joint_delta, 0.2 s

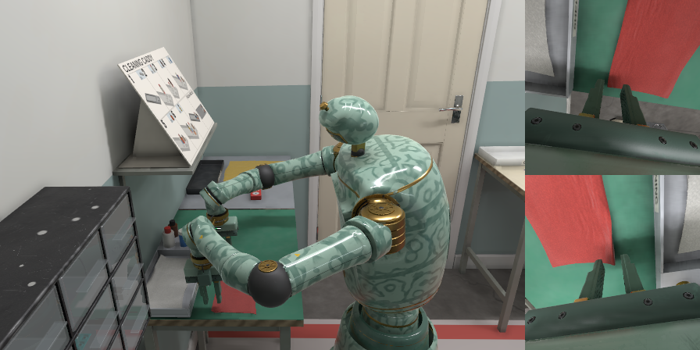R joints 88 13 -72 82 122 -130 23, 546 -38 40, -9 -2 -100, 100 0 -9, 26. L joints 100 38 -89 94 124 -109 1, 552 189 41, -8 -1 -100, -100 -1 8, 26. Torso joints 177. Base. Camera 362 1092 788, 4 -92 -39, -100 -4 -3

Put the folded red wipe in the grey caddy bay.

R519498495492530492506500 L516494497491530483505500 B500500500
